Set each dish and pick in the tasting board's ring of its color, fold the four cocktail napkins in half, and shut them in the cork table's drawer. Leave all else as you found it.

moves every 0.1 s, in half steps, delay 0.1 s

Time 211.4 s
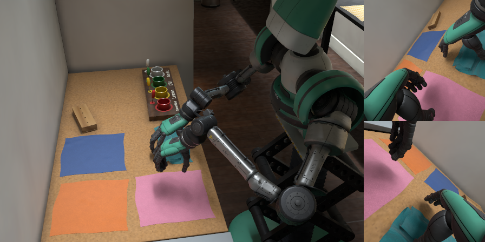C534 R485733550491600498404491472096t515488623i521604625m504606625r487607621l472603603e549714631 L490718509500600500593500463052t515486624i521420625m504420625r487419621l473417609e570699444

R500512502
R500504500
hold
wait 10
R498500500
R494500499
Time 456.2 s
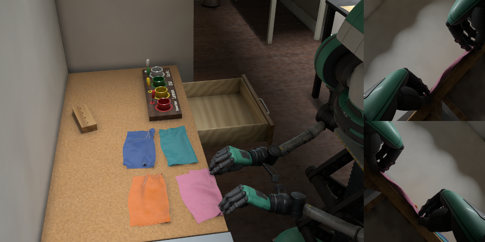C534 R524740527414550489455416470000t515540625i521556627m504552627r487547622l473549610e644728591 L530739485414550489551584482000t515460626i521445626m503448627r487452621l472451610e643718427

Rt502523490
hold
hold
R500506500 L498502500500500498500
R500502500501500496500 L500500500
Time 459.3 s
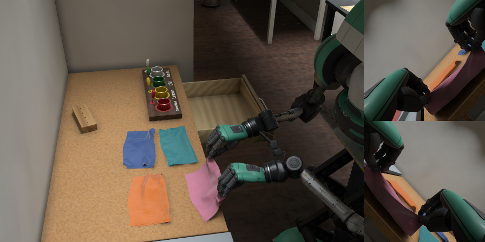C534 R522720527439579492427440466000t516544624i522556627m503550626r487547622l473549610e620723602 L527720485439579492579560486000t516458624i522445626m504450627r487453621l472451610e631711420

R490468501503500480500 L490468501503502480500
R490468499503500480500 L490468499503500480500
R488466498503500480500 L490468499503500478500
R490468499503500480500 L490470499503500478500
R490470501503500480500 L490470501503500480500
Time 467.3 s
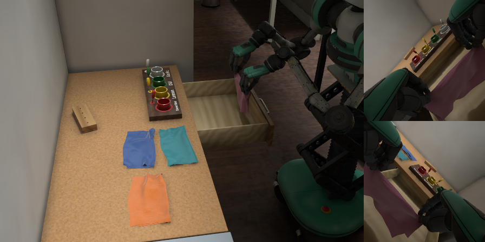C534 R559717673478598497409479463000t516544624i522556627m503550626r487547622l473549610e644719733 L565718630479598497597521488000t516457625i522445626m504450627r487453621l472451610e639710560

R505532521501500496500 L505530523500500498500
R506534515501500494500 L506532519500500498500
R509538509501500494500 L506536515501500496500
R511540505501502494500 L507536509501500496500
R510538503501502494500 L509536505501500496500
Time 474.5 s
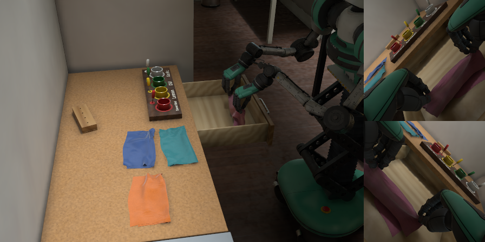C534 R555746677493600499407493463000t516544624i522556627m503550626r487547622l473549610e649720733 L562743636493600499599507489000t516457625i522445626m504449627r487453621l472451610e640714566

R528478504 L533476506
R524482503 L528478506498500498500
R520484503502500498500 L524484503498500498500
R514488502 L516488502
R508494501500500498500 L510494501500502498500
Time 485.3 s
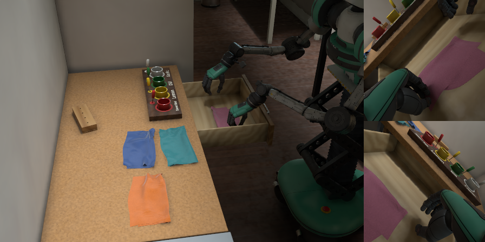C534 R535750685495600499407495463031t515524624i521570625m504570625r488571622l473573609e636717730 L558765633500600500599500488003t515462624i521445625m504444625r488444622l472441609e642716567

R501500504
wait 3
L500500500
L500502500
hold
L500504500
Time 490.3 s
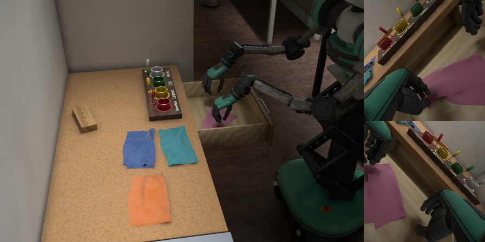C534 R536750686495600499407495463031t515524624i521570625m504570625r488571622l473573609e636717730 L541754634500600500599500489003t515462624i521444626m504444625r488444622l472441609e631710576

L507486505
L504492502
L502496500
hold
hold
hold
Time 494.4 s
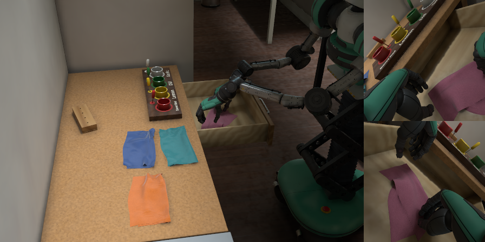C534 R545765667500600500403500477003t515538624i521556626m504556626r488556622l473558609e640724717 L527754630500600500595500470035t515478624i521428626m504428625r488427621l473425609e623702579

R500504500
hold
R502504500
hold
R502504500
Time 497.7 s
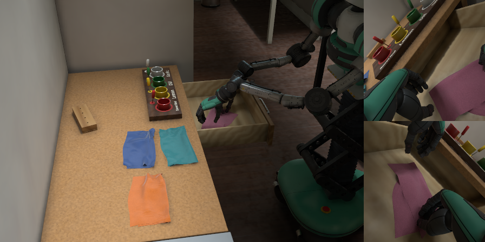C534 R546767669501600500406500465005t516536625i521556626m504556625r488556622l473558609e642723722 L527753630500600500595500470035t515478624i521428626m504428625r488427621l473425609e623702579

R478502515500484500500t498501499
R476502515500484500500
R476502513500486500500
R476502513500486500500t499501500
R476500511500486500500
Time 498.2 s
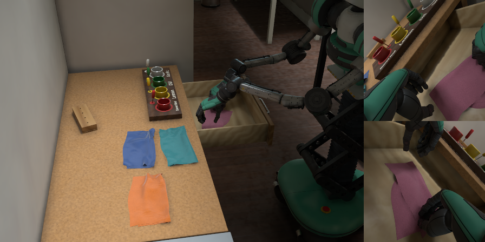C534 R541767672501600500411501454004t515537624i521555625m504556625r488556622l473558609e636720724 L527753630500600500595500470035t515478624i521428626m504428625r488427621l473425609e623703579

R476502513500486500500
R476502511500486500500i500501500
R476502511500486500500
R477502509500486502500
R479502509500488502500
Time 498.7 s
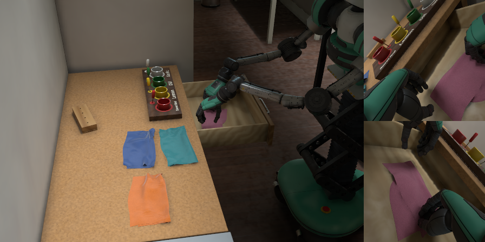C534 R535767675501600500418501443003t515538624i521556625m504556625r488556622l473558609e630716725 L527753630500600500595500470035t515478624i521428626m504428625r488427621l473425609e623702579

R483502506500490500500
R487502504500492500500
R492502503500494500500
hold
R498502502
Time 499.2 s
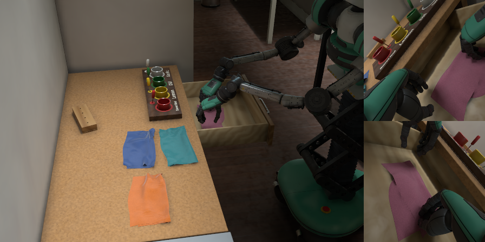C534 R531767676500600500422500437003t515538624i521556625m504556625r488556622l473558609e626714724 L527753630500600500595500470035t515478624i521428626m504428625r488427621l473425609e623702579

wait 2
Rt501500500
Lt500503500i500498500m500498500r500498500l500498500
L504502502t500507500i500493500m500493500r500493500l500493500
L507504507500498500500t500507500
L515510510
L522512515500496500500
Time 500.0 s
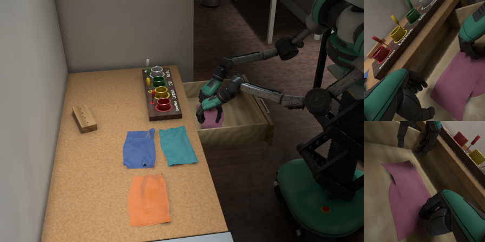C534 R531767677500600500422500437003t515538624i521556625m504556625r488556622l473558609e626714724 L528754631500600500595500470048t515484624i521422626m504422625r488421621l473419609e623703579

L526516517500496502500e513514494
L526516519500494502500
L524520517
L522524515500496502500
L519528512
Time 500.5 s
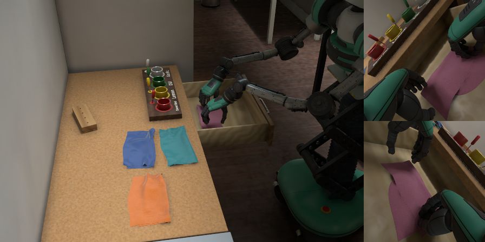C534 R531767677500600500422500437003t515538624i521556625m504556625r488556622l473558609e626714724 L534758635499600500596501474049t515485624i521421626m504421625r488421621l473418609e626706578

Rt500500501 L513528510
L507528507
L503524504
R500502498 L501516504
L502510502
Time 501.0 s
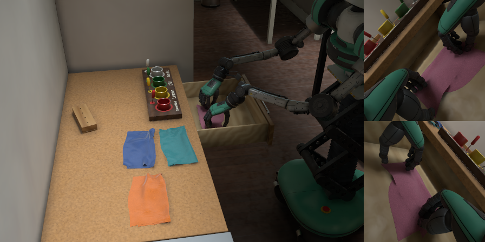C534 R531767677500600500422500437003t515538625i521556625m504556625r488556622l473558609e626714724 L536765637498600500597502474049t515485624i521421626m504421625r488421621l473418609e629709579

Rt500499499
hold
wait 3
Rt500501500
L498502502
L494506503
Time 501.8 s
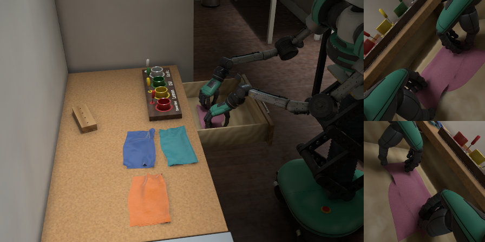C534 R531767677500600500422500437004t515537624i521556625m504556625r488556622l473558609e626714724 L537766637498600500597502474049t515485624i521421626m504421625r488421621l473418609e629709580

L492508503
L494508501
Ri500499500 L496506501
L498506500
L500506500
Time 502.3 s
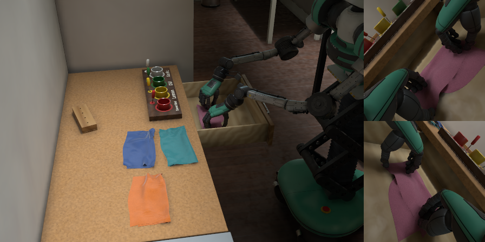C534 R531767676500600500422500437003t515538624i521556625m504556625r488556622l473558609e626714724 L535768638498600500597502474049t515485624i521421626m504421625r488421621l473418609e628709582

L500508500
Li499499500m500499500
Ri500501500
hold
Rt500500501
hold
Lt501499500
hold
Rt501499500 Li500498500
hold
Lt501498501
Li501498500
Rt501499500 Lt500494500i500504500m500504500r500505500l500505500
L500510500m500505500
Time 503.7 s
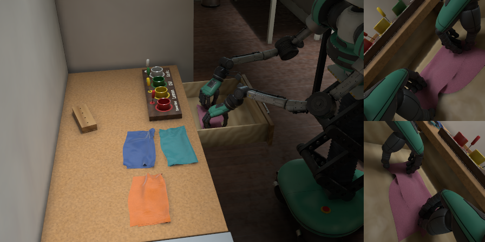C534 R531767676500600500422500437003t515538625i521556625m504556625r488556622l473558609e626714724 L535768638498600500597502474051t515486625i521420625m504421625r488421621l473418609e628709582

Li500505500r500505500l500505500
Rt501499500 L500508498t501495500i500505500m500505500r500505500l500505500
L502508498t501495500i500505500m500505500r500505500l500505500
Lt501495500i500505500m500505500r500505500l500505500
Lt501495500i500505500m500505500r500505500l500505500
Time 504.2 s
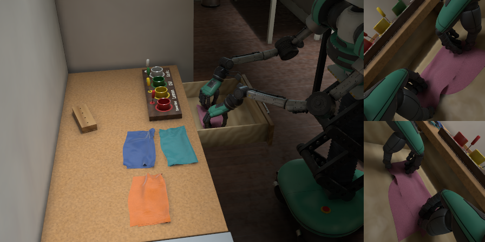C534 R531767676500600500422500437003t515538624i521556625m504556625r488556622l473558609e626714724 L535768638498600500597502474040t514482625i521426625m504428625r488428621l473426609e628709582

Lt501495500i500505500m500505500r500505500l500505500
Lt500494500i500505500m500505500r500505500l500505500
Lt500494500i500505500m500505500r500505500l500505500
L500510498t500493500i500506500m500505500r500505500l500505500
Lt501493500i500506500m500505500r500505500l500505500
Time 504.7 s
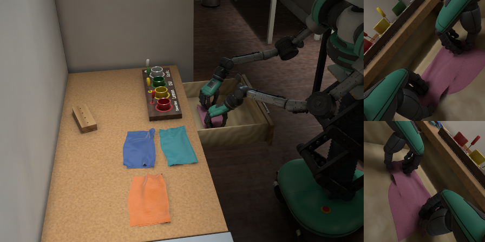C534 R531767676500600500422500437003t515538624i521556625m504556625r488556622l473558609e626714724 L535768638498600500597502474030t514479625i521432626m504435625r488436621l472434609e628709582

Rt500499500 Lt501492499i500506500m500505500r500505500l500505500
L500508498t501491499i500506500m500505500r500505500l500505500
Lt501491499i500506500m500505500r500505500l500505500
L502508498t500494500i500507500m500505500r500505500l500505500
Lt500495500i500507499m500505500r500505500l500505500
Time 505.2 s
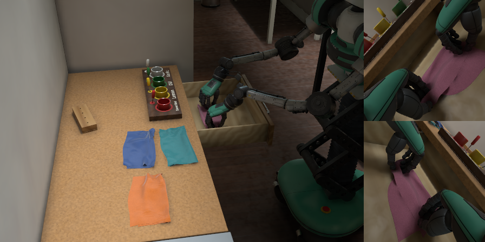C534 R531767676500600500422500437004t515537624i521556625m504556625r488556622l473558609e626714724 L535767638498600500597502474014t515470624i521440626m504443625r488443622l472442609e628709582

Lt500495500i500508499m500505500r500505500l500505500
L502510498t500494500i500508499m500506500r500505500l500505500
L502510498t500493500m500505500r500505500l500505500
Lt500496499i500506498m500506499
Lt501488497i500506498m500503498
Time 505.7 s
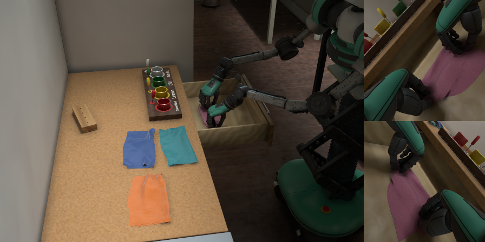C534 R531767676500600500422500437004t515537624i521556625m504556625r488556622l473558609e626714724 L535767638497600500597503474002t515466626i521449626m504449626r488451622l472449609e628709582

L502510496t502481493i499509496m500505497
Rt500500501 Lt502474491i498512495m501506497
Ri500499500 L500508498
hold
hold
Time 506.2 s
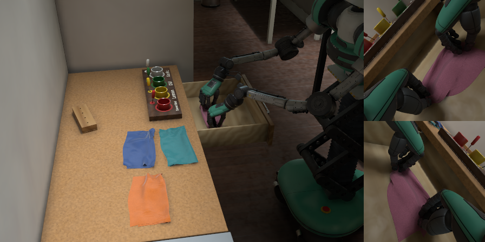C534 R531767676500600500422500437003t515538625i521556625m504556625r488556622l473558609e626714724 L535767638498600500597502474000t515464625i519450625m504450625r488453622l472451609e628709582

Rt500499500i500501500 L500508500
Ri500501500
L500510500
hold
Rt500499500 L500508500
hold
L498508500
hold
L500510500
L500508500
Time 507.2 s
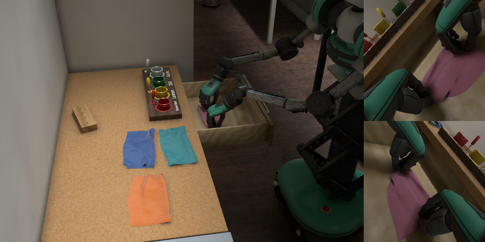C534 R531767676500600500422500437003t515538624i521556625m504556625r488556622l473558609e626714724 L534767639498600500597502474000t515464625i519450625m504450626r488453622l472451609e628709583

L500508502
hold
hold
L500510500
hold
hold
L502508500
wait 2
L500510500
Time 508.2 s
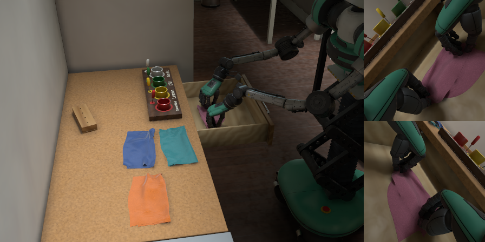C534 R531767676500600500422500437003t515538624i521556625m504556625r488556622l473558609e626714724 L534767639498600500597502474000t514464625i519450625m504450626r488453622l472451609e627708583

Rt499499500
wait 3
L500500500
L502500500
L502490502500500498500
L502480502
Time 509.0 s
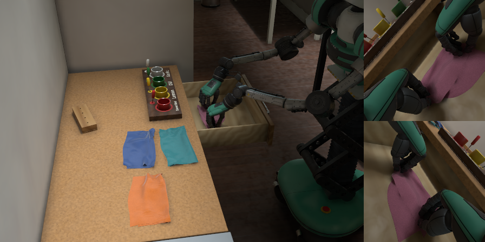C534 R531767676500600500422500437004t515537624i521556625m504556625r488556622l473558609e626714724 L534767639498600500597502474000t515464625i519450625m505450626r488453622l472451609e627708584

L502472502500498500500
Rt501500500 L502470502
L503470504500498502500
L503470506499498504500
L505472507
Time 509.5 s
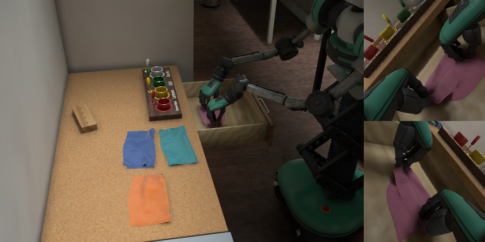C534 R531767676500600500422500437004t515537624i521556625m504556625r488556622l473558609e626714724 L535760640497600500597502476000t514464625i519450626m505450626r488453622l472451609e627708582

L507470507500498502500
L505470507500498502500
L505472507499498504500
Rt500501500 L503476504
L503480504500498502500
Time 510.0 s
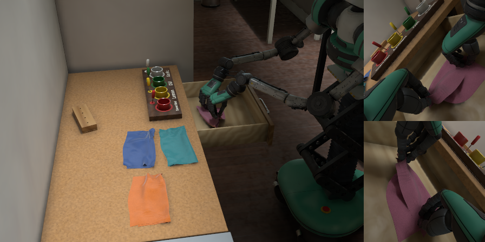C534 R531767676500600500422500437004t515537624i521556625m504556625r488556622l473558609e626714724 L536753642494600499597505477000t514464625i519450626m505450626r488453622l472451609e627708581

L502486502
L502492502
hold
L500498500
hold
hold
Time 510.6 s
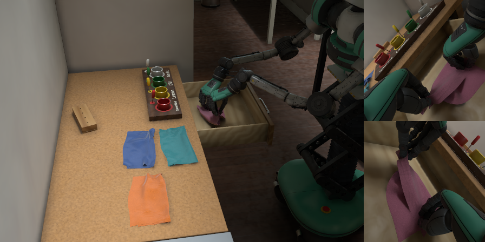C534 R531767676500600500422500437003t515538624i521556625m504556625r488556622l473558609e626714724 L536750642494600499597506478000t515463625i519450626m505450626r488453622l472451609e627708581

hold
hold
Ri500499500 L500502498
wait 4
R502496500500502502500t500497500i500503500m500502500r500503500l500503500
R504490501t500490500i500510500m500508500r500509500l500508500
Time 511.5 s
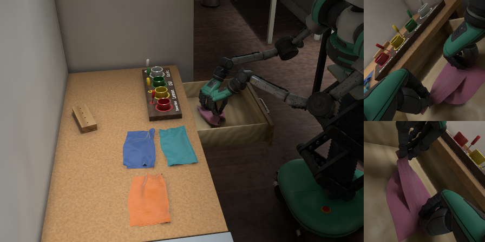C534 R531767676500600500422500437003t515538624i521555625m504556625r488556622l473558609e626714724 L536751642494600499597506478000t515463625i519450626m505450626r488453622l472451609e627708581

R506478499499506506500t500484500i500516500m500513500l500509500
R506470497499510508500t500482500i500518500m500516500r500512500l500514501
R509474493497512510500t500482500i500518500m500517500r500514500l499517501
R509480493497512510500t500483500i500517500m500518500r500519500l499521500
R509488493497512510500t500487500i500512500m500514500l500513500
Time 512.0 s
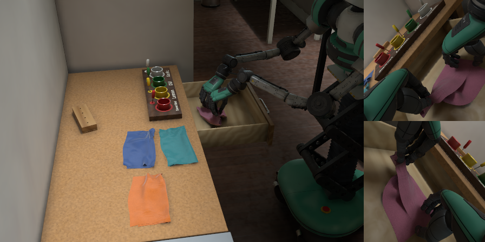C534 R532763676495600499419496442040t515519624i521575625m504574625r488570622l473574610e630715726 L536751642494600499597506478000t514463625i519450626m505450626r488453622l472451609e627708581

R507492493496512512500i500507500r500512500
R509496491496512512500l501502499
R509494491497512510500l500502499
R509494489497512510500
R507496489497512510500
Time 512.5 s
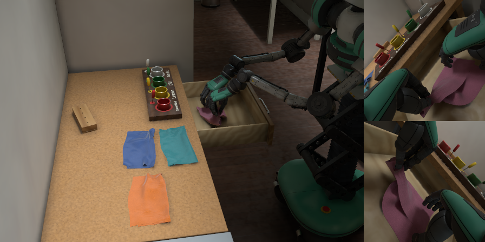C534 R534761674486599497414486451066t515506624i521587625m504587625r488588622l473589609e636719726 L536751642494600499597506478000t514463625i519450626m505450626r488453622l472451609e627708581

R508500487498512512500
R508498487498512512500
R508500485496512512500
R506502485495510511500
R504506482495510509500
